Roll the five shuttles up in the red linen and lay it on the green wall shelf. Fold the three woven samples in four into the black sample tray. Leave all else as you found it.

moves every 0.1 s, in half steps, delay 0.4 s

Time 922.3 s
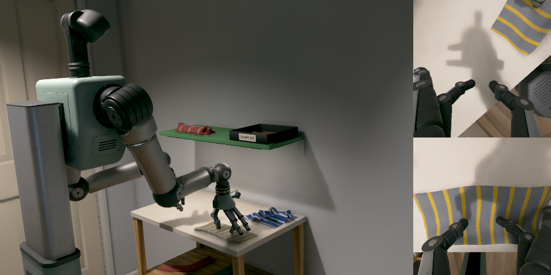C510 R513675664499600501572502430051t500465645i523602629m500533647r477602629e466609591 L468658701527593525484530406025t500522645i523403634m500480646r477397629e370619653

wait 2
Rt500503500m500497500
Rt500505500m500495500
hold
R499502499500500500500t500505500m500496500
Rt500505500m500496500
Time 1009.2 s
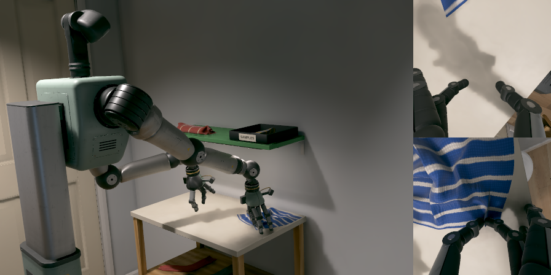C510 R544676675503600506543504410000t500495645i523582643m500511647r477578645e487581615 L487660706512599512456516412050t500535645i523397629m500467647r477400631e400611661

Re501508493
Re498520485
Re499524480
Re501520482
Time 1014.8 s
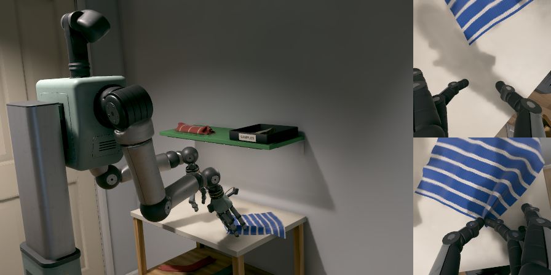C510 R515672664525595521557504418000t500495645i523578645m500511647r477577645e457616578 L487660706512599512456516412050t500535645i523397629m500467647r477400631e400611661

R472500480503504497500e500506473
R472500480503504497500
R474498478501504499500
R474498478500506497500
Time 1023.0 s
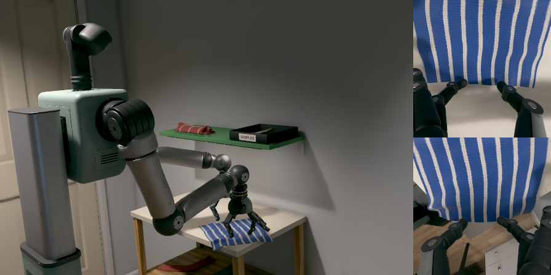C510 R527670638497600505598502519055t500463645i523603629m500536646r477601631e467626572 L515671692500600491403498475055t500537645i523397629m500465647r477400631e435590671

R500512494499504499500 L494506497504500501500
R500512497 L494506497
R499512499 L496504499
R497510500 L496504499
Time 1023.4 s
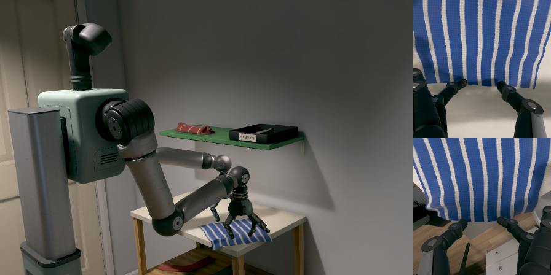C510 R528672637497600505598502518055t500463645i523603629m500536646r477601631e466626571 L515672692500600493403498475055t500537645i523397629m500465647r477400631e434591671

R497508500 L497502497
R499506499 L496502499
R499504499 L496502499
hold
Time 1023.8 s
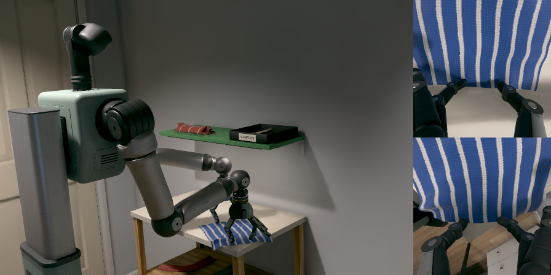C510 R528675636498600504599502517055t500463645i523603629m500536646r477601631e466626571 L515674692500600494403498475055t500537645i523397629m500465647r477400631e434590670

hold
Rt500503500m500498501r500502498 Lt500497500m500502500r500498498
Rt500505500m500496501 Lt500495500m500505500
hold
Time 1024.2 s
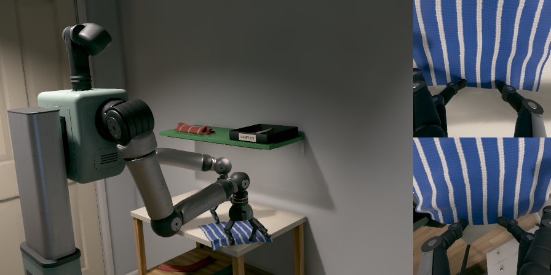C510 R528676636498600505599501517054t500463645i523603629m500535646r477601631e466626571 L515674692500600494403499475055t500537645i523397629m500465646r477400631e435590670

Rt500505500m500495500 Lt500495500r500497497
Rt500505500m500495500 Lt500495500m500504501
Rt500505500m500495500 Lt500495500m500504501
Rt500505500m500495500 Lt500495500m500504500
Rt500505500m500495500 Lt500495500m500505500
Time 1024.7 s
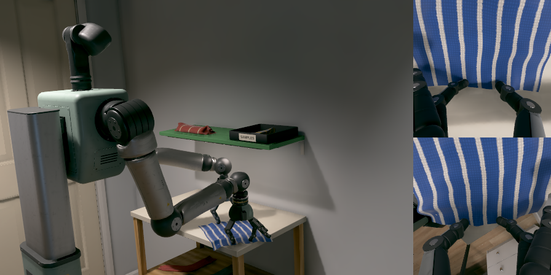C510 R528676636498600505599501517049t500467645i523603629m500533647r477600632e466626571 L515674692500600494403499475047t500533645i523397629m500468646r477401632e435590670

Rt500505500m500495500 Lt500495500m500505500
Rt500506500m500495500 Lt500495500
Rm500495500 L494500497500500503500t500495500m500504500
Rt500506499m500496500 Lt500495500m500504500
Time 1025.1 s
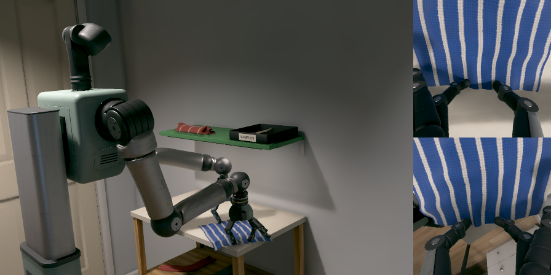C510 R528676636498600505599501517041t500470645i523603629m500529646r477600632e466626571 L515674692500600494403499475039t500528645i523397629m500471646r477401632e435590670

R499504499499500501500t500506499m500496500 Lt500495500m500504500
Rt500506500m500496501 Lt500495500m500504500
R499504499t500505500 Lt500495500m500504501
Rt500505500m500496500 L496500499499500501500t500495500m500504501
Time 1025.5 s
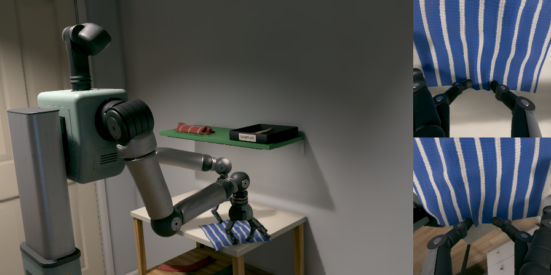C510 R528676636498600505599502517033t500473645i523603629m500523646r477600632e466626572 L515674692499600495403498475029t500522645i523397629m500476646r477401632e435589670

R497504497500500503500t500505500m500495500 Lt500495500m500504500
Rt500505500 Lt500495500m500505500
Rt500505500m500496501 Lt500495500m500505500
Rt500505500m500496501 Lt500495500m500504500
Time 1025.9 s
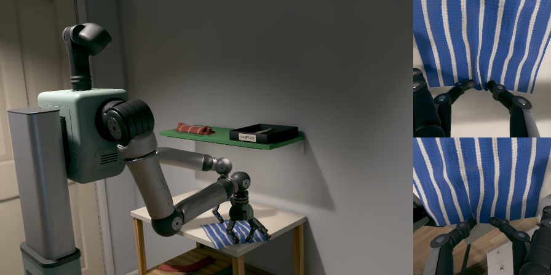C510 R528676636497600504599502517023t500479645i523603629m500520646r477600632e466626572 L515674692499600494403497475020t500517645i523397629m500480647r477401632e436588670

Rt500505500m500496501 Lt500495500m500504500
Rt500505500m500496500 Lt500495500m500504500
Rt500505500m500496500 Lt500495500m500504500
Rt500505500m500496500 Lt500495500m500504500
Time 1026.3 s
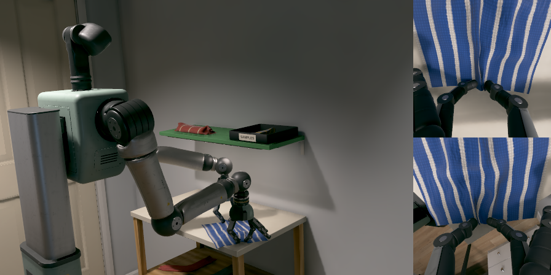C510 R528676636496600505599503517013t500484645i523603629m500514646r477600632e466626572 L515674692498600494403497475009t500512645i523397629m500485646r477401632e436588670

Rt500505500m500496501 Lt500495500m500505500
Rt500506499m500496500
Rt500506499m500495500 Lt500495498m500507498
Rt500507499m500494500 Lt500486493i500503502m500519491r500499499
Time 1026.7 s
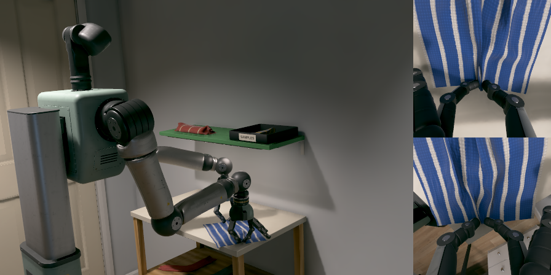C510 R528676636496600504599503517004t500488645i523603629m500510646r477600632e466626572 L515674692498600494403497475003t500508645i523397629m500488647r477401632e436588670

Rt500507497i500499501m500491496r500502498 Lt500479488i500506505m500530483r500502502
Rt500516492i500494505m500479489r500499500 Lt500477487i500508507m500532481r500505504
Rt500523487m500469481r500496503 Li500506505r500506504
Rt500524487i500494505m500468480r500495504 Li500505503r500506504
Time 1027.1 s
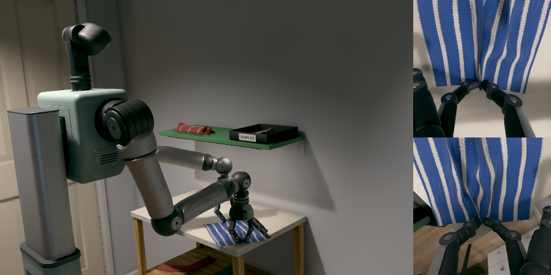C510 R528675636496600504599503517001t500490646i523603629m500508647r477600632e466626573 L515674692498600494403497475000t500506646i523398630m500489647r477401633e436588671

R499504499500498500500i500494505r500496503 Li500504503r500506504
R496498499500490500500i500494505r500497502 L496496499500502500500r500507504
R496492499500484500500i500493505 L497490500r500507504
R497484500500488497500i500494504r500499500 L497480500i500500499
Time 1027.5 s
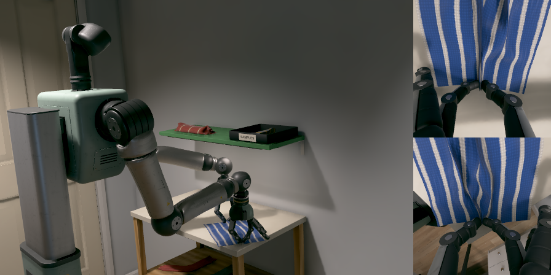C510 R528675636496600504599503517000t500490646i523597634m500508647r477593637e466626573 L515674692498600494403497475000t500506645i523408638m500489647r477408638e436588670

R497476500 L496472499500500497500r500505503
R499470499501498496500i500496502 L491470497501498496500i500501500r500505502
R501470501503498494500i500496502 L493470499501496493500i500506503
R502470504501496493500i500496502 L492470500501496493500i500507504
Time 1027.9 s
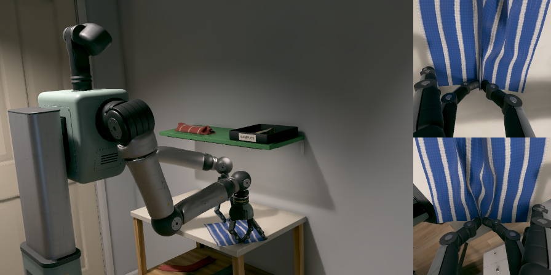C510 R528674636496600504597503525000t500490646i523590639m500508647r477587641e466626572 L515672692498600494403497476000t500506645i523411640m500489647r477416642e436589671

R504470507503494491500i500495502 L490470502503494491500i500507504r500502501
R506470508504492490500i500495502 L492470503504492490500i500505503
R506472508502492489500i500495502 L492472503504492490500
R507472510502490489500i500496502 L492472503502492489500
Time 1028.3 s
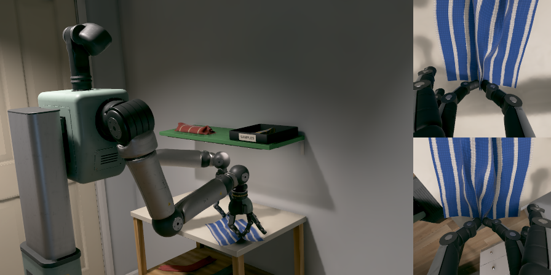C510 R528668637500600505596499527000t500490646i523585642m500508647r477584643e467626571 L514666692503600495403501474000t500506645i523416642m500489647r477421644e431595669

R509472511504490490500 L490472505501490490500
R508472512504490493500 L490472505503490491500i500500499
R508472512504490493500 L490474505504490493500
R509472514503490491500 L490474505504488493500
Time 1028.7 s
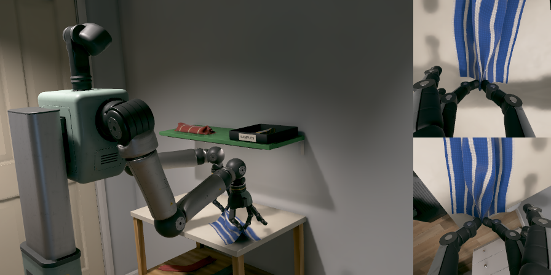C510 R530662639508599508594490533000t500490646i523579644m500508647r477584643e469626569 L513660693511599498406510468000t500506645i523421645m500489647r477422645e426603666

R512474517504488490500 L489472506504488493500i500501500
R513474518504486493500 L489474506504488493500
R513474518504486493500 L490474507504486493500
R513476521504486493500 L489476506503486494500
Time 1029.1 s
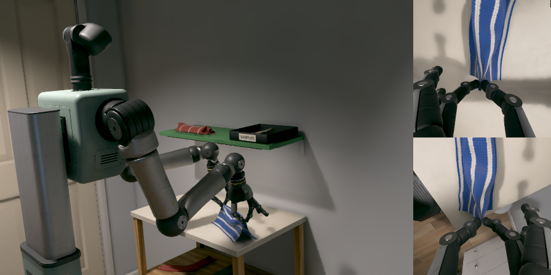C510 R533656642513599511590484540000t500490646i523577645m500508647r477584643e471626570 L512654695517598502410517461000t500506645i523421644m500489647r477422645e423607662

R515476522504486493500 L489478506503486494500
R513480521504486493500 L490482505504486493500
R513484518503486494500 L492484506504486493500
R513486518504486496500 L493486504504486496500
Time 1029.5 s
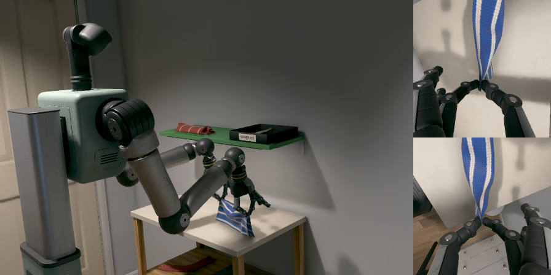C510 R536651646517597515584478549000t500490646i523577645m500508647r477584643e472624573 L510649696522597507415522452000t500506645i523422645m500489647r477422645e420610660

R513488518504486496500 L492490503503486497500
R512490519503486494500 L492492503503488497500
R512492519503488494500 L494492503504488496500
R512494517504490496500 L496494502504488496500
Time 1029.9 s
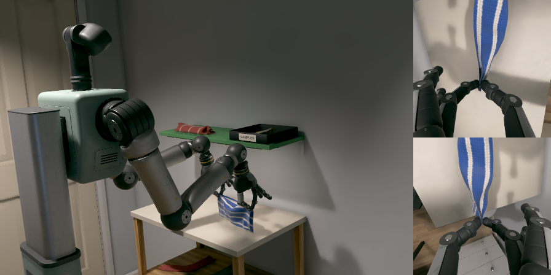C510 R540647651519596520578473557000t500490646i523577645m500508647r477584643e473623577 L508646698525596512422528444000t500506645i523422645m500489647r477422645e417612659

R509496511503492497500 L494496500501490496500
R506496508501494499500
R503496506501496499500 L497498500500496500500
L497498500
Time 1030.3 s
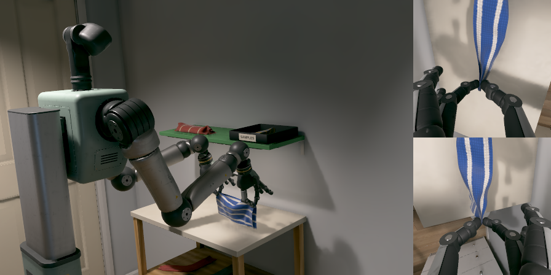C510 R543646655520595524571469563000t500490646i523577645m500508647r477584643e473622581 L508644699527595517428531438000t500506645i523422645m500489647r477422645e415614660

hold
hold
hold
hold
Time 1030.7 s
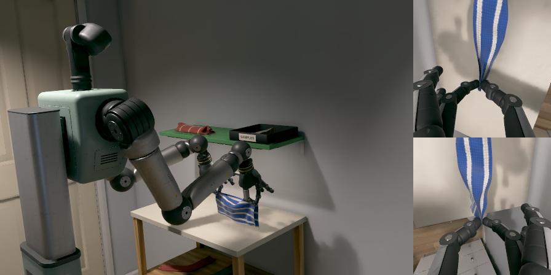C510 R545646657520595526569468565000t500490646i523577645m500507647r477584643e474621582 L507644699527595518431532435000t500506645i523422645m500489647r477422645e414614660

R499504499 L499504499
R497512497 L497512497
R494518497 L493518496
R491522495 L491522495
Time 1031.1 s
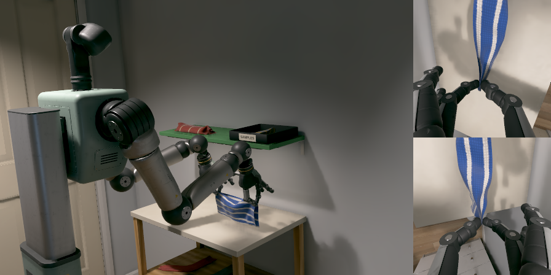C510 R545646657520595526569468565000t500490646i523577645m500507647r477584643e474621582 L507644699527595518431532435000t500506645i523422645m500489647r477422645e414614660

R488522489 L487522491501500499500
R485522486501498499500 L483522486
R482520484 L481520482501500499500
R477520481501500499500 L481518482503500497500
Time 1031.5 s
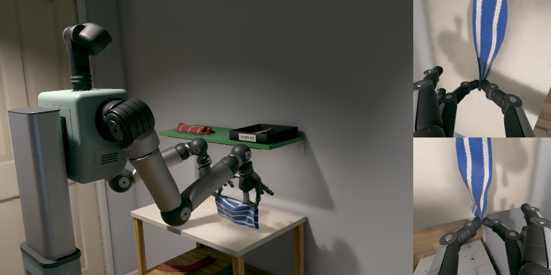C510 R544650656520595525569468565000t500490646i523577645m500507647r477584643e472622581 L506648698527595518431532435000t500506645i523422645m500489647r477422645e412616661

R478520482 L479520481
R481520482501500499500 L479520481
R481520482 L481522482
R481520482 L481520485500500497500
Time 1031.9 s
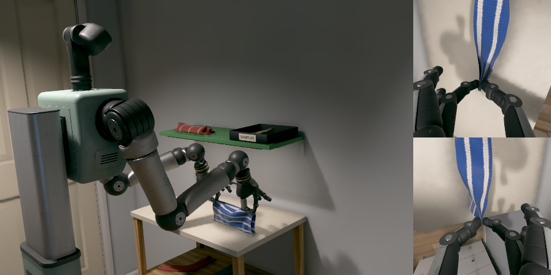C510 R540655653521594526568467565000t500490646i523577645m500508647r477584643e468625576 L503653695528594519431534436000t500506645i523422645m500489647r477422645e406619660

R480520484501500499500 L480520484
R480520484 L481520482501500499500
R481520482 L479520481
R481520482 L478520482
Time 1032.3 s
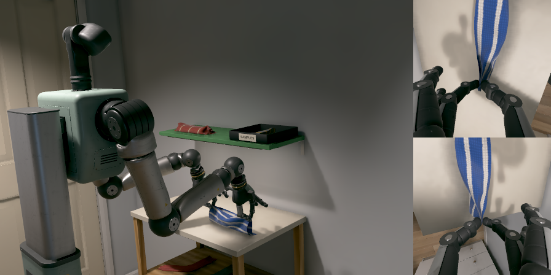C510 R536660649522594527568466565000t500490646i523577645m500507647r477584643e463627571 L499658691529594520431534436000t500506645i523422645m500489647r477422645e400622660

R479520481503500500500 L479520481501500499500
R478520482 L479520481
R478520482501500499500 L479518481
R479518481 L478518482501500499500
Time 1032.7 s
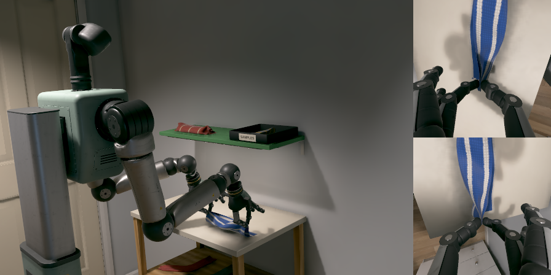C510 R532664645522594527568465565000t500490646i523577645m500507647r477584643e458629567 L495663687529593520432535436000t500506645i523422645m500489647r477422645e394624660

R479516481501500499500 L479516481
R479516481 L479516481
R481514482 L481514482e483500509
R484510485 L484510485
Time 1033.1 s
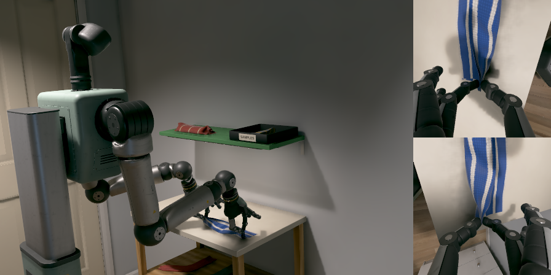C510 R528669641523593529568464564000t500490646i523577645m500508647r477584643e453630562 L491667683530593521432537437000t500506645i523422645m500489647r477422645e387625662

R488508489 L488506489
R491504492 L490504493
L494502497
hold
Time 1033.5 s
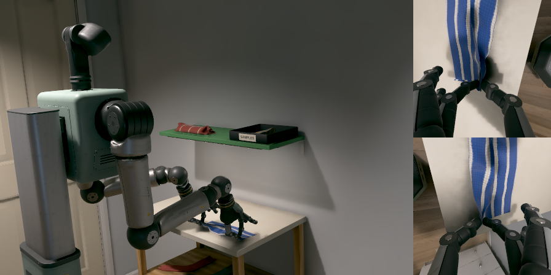C510 R524672638523593529567463564000t500490646i523577645m500508647r477584643e449630558 L487670680531593522432537437000t500506645i523422645m500489647r477422645e383625663

hold
hold
Rt500520489i500503499m500471483r500506496 Lt500481489i500498499m500529484r500498499
Rt500508495i500512494m500487492 Lt500495495i500488494m500515492r500488494
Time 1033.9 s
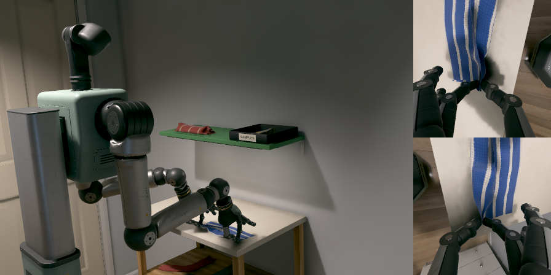C510 R523673637523593529567463564000t500490646i523577645m500508647r477584643e448630556 L486671679530593521432537437000t500506645i523422645m500489647r477422645e381626663

Rt500493499i500517490m500505499r500513491 Lt500510499i500484491m500498499r500486492
Rt500488499i500521485m500512500r500518486 L499498499t500515500i500480487m500491500r500483490
Rt500487500m500514501r500515488 Lt500516500i500485489m500488501r500487491
Rt500491500m500510501 Lt500511500m500491501r500489491
Rt500496500m500504500r500504496 Lt500505500m500497500
Rt500499500r500504496 Lt500501500
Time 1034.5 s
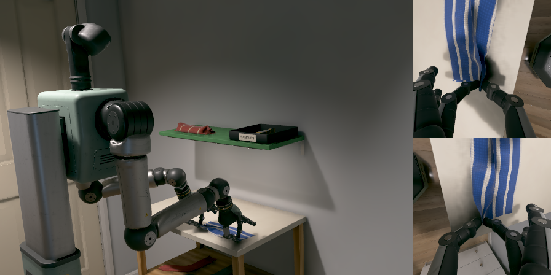C510 R523673637523593529567463564003t500488645i523590639m500509645r477591639e448630556 L486671679530593521432537437003t500510644i523410638m500490645r477411639e381626663

R497498497r500503498 L499498499r500496496
Rr500502498 L497496497r500496496
R496498496r500504496 L494496497
R494498492 L488498495
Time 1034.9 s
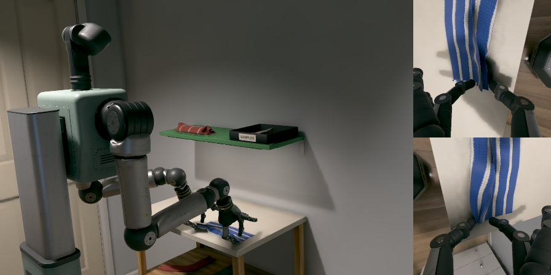C510 R523673637523593529567463564025t500478645i523602629m500520646r477599633e448630557 L486671679530593521432537437025t500522645i523398630m500480646r477401632e381626663

R492498485 L484498493
R491496481r500501499 L481498494r500496496
R496496477 L477496498
R505496477 L473496505
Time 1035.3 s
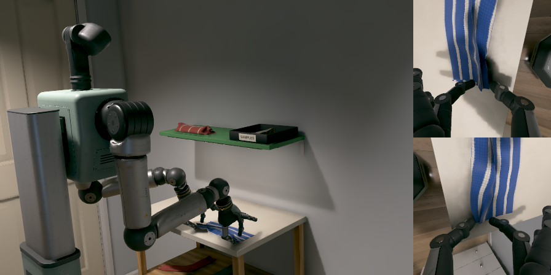C510 R523673636523593529567463564025t500478645i523602629m500520646r477601630e447630556 L485671678530593521432537437025t500522645i523398629m500480646r477402633e380626663

R509494476 L475494512
R513492474 L478492515r500496496
R515488478 L479490513
R512486484 L483486512
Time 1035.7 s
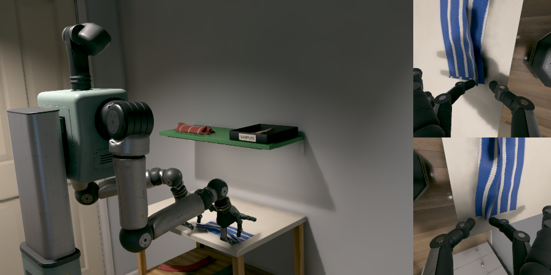C510 R522672632523593529567463564025t500478645i523602629m500520646r477602629e443630555 L481671678530593521432537437025t500522645i523398629m500480646r477402633e376627661

R510482490 L489482512r500493494
R511476491 L495476512
R511474494 L496474510r500496496
R508474497 L499474507r500499499
